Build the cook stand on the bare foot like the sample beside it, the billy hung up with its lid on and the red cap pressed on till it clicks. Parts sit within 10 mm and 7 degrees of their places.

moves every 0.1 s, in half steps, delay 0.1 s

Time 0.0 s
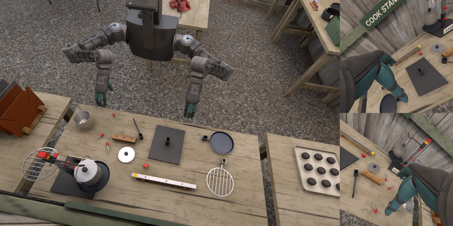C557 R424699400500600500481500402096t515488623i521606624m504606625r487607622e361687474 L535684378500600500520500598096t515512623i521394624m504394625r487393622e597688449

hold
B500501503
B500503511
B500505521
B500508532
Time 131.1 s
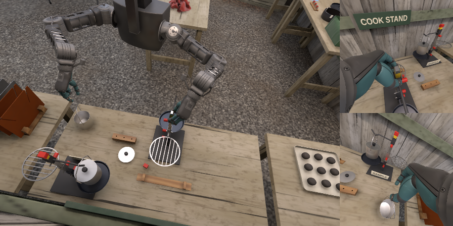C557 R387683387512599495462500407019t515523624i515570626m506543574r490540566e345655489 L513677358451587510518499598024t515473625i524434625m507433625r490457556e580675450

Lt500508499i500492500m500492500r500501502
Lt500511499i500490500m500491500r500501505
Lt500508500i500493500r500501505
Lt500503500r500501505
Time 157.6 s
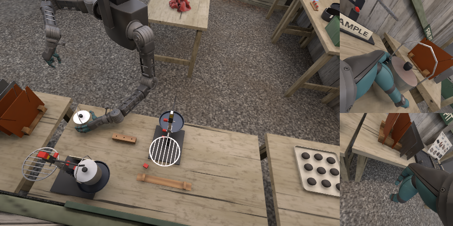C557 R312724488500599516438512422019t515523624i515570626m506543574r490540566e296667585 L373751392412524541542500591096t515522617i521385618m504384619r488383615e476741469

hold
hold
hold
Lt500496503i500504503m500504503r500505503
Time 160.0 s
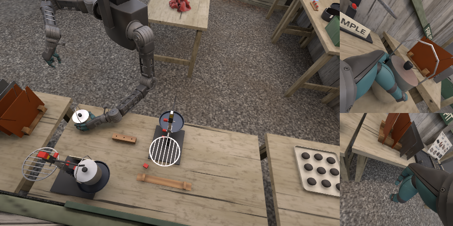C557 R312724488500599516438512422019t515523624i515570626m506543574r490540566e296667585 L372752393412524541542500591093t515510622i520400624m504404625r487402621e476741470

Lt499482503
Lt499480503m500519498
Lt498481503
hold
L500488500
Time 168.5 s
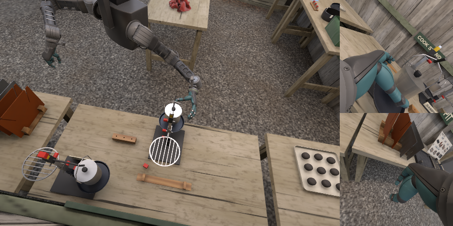C557 R312724488500599515438512422019t515523624i515570626m506543574r490540566e296667585 L534715396419519444443501582096t515522618i521384618m504383620r487383615e515722522

L516498511e504496502
Le500498500
hold
hold
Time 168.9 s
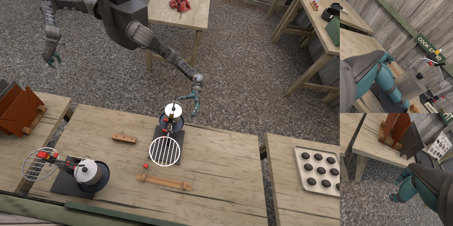C557 R312724488500599515438512422019t515523624i515570626m506543574r490540566e296667585 L536715399419519444443501582096t515522618i521384618m504383620r487383615e516722522

hold
Lt500499501i499501501m500507501r500501501
L500500500t500496503i497504503m500536499r500518503
Lt500493504i496508504m501558482r501560491
Lt500491504i496509504m502557463r502571462
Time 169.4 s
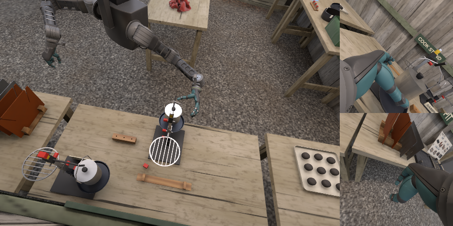C557 R312724488500599516438512422019t515523624i515570626m506543574r490540566e296667585 L536715399419519444443501582096t515520620i518386620m504410620r487397618e516722522

Lm502534458r502547452
Lr502516467
hold
Lr501501494
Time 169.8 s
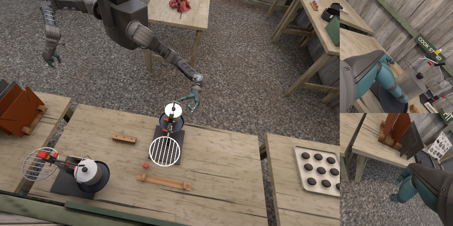C557 R312724488500599516438512422019t515523624i515570626m506543574r490540566e296667585 L536715399419519444443501582072t515512623i515394624m506456575r490460572e516722522

Lr500500495
hold
hold
L499500517497508495500t500492502i499508502
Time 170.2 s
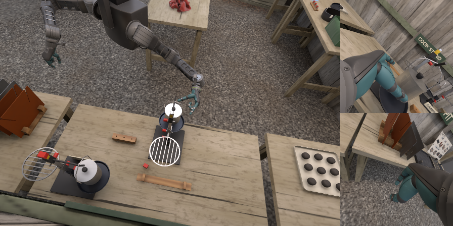C557 R312724488500599516438512422019t515523624i515570626m506543574r490540566e296667585 L536715399419519444443501582072t515512623i515394624m506456574r490460567e516722522

L494502536495514487500t500483502i499517502
L492502554493520481500t500485501i500516501
L490504562491526477500t500490500i500511500
L489504563491528477500t500492500i500510500
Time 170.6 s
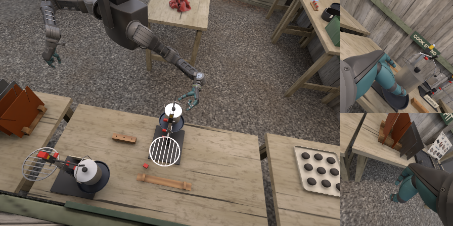C557 R312724488500599516438512422019t515523624i515570626m506543574r490540566e296667585 L535716408416525453454510588047t515496625i515412626m506456574r490460566e514722525

L482504560491526477500t500489500i500511500
L476504554492526475500t500490500i500511500
L471506545491526473500t500492500i500505500
L464508533491526473500t501499499i501505499
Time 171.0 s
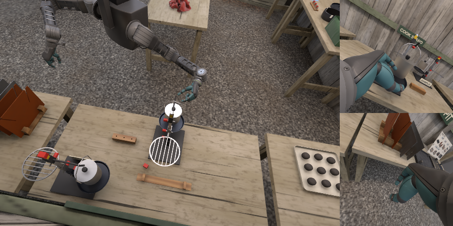C557 R312724488500599516438512422019t515523624i515570626m506543574r490540566e296667585 L530717421414539467475523594029t515485625i515424626m506457574r490460566e512721529

L456508524492524472500t501486497i502517496m500500498r500499498
L446512516492524472500t500497499i500504499m499500500r500499500
L440514508492522472500t501486498i501511498m500500498r500500498
L431516494494520471500t500504501i499491502m500500501r500500501e504490511
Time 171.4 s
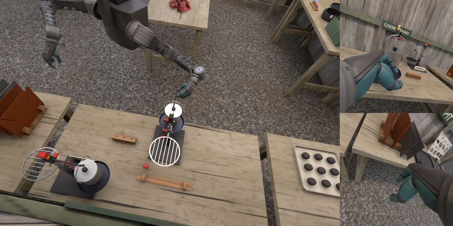C557 R312724488500599516438512422019t515523624i515570626m506543574r490540566e296667585 L520720426419555479498533595016t515476623i516434624m506457573r490459566e510721530

L424516485493520469500e511486510
L417518475492518467500t499507501r500500501e508496498
L410520463492516467500e506504487
L405522454493516469500e512508474
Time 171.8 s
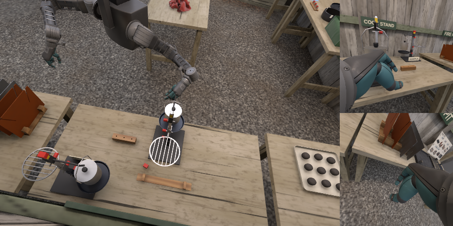C557 R313724488500599516438512422019t515523624i515570626m506543574r490540566e296667585 L504725422432572486519535592023t515479624i515427625m506457574r490460566e512719531

L406522449492514467500
L414520442493512465500
L420518436493510465500
L427516429493508465500
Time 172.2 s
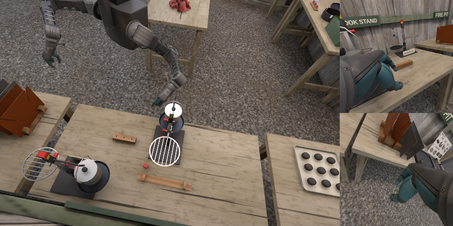C557 R312724488500599516438512422019t515523624i515570626m506543574r490540566e296667585 L485730410451586489537532587023t515480624i515427625m506457574r490460566e518721520

L435516427491506466500
L447514422491504466500
L456512419492502463500
L466510416492500463500
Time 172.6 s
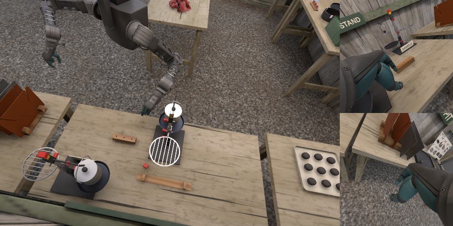C557 R312724488499599516438512422019t515523624i515570626m506543574r490540566e296667585 L473734394474596485549526584023t515480624i515427625m506457574r490460566e525722498

L474508410490498464500
L484508407490496464500
L490508406490494464500
L496506404490494464500
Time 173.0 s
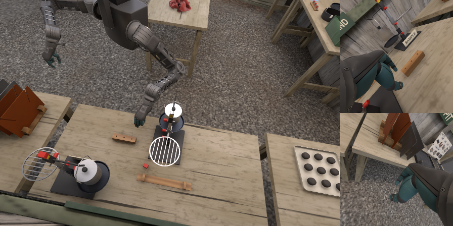C557 R312724488499599516438512422019t515523624i515570626m506543574r490540566e296667585 L469736374502598479553517583023t515480624i515427625m506457574r490460566e526719474

L501506404488494465500
L501506404488494465500
L501506404490494464500
L501506401490494464500
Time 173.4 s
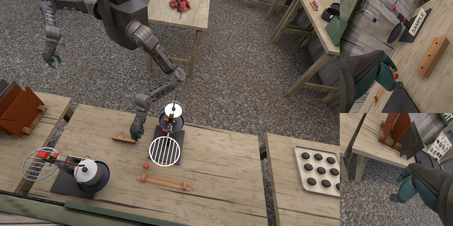C557 R312724488499599516438512422019t515523624i515570626m506543574r490540566e296667585 L470737353529592473552509585023t515480624i515427625m506457574r490460566e523712453

L502510403488494465500
L506522408489494467500
L506538417491494470500
L508556439493496481500
